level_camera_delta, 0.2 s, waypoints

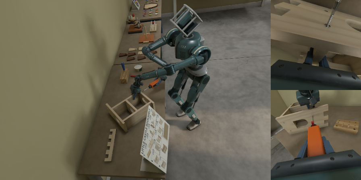R -18 1280 1420, -73 44 -53, -59 0 81, 42. L -246 1280 1255, -41 87 -29, 59 0 -81, 18. Base. Camera 1386, -12 68 72, 99 17 0

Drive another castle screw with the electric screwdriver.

R494499495500500500490 L501500499500499500482 B500500500
